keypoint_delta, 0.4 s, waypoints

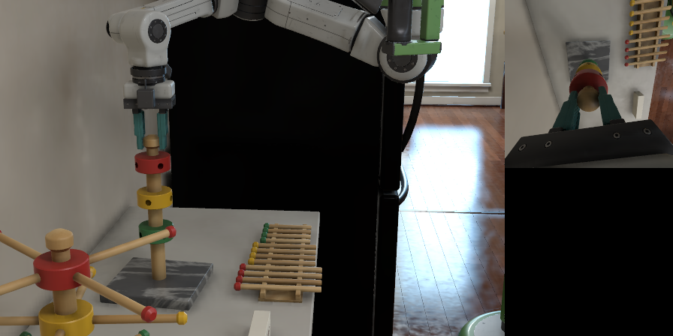R -206 352 1408, 0 100 0, 100 0 -5, 34. Base. Camera 671, 0 28 96, 100 1 0

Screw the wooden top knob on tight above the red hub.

R500499501494500520507500478 B500500500
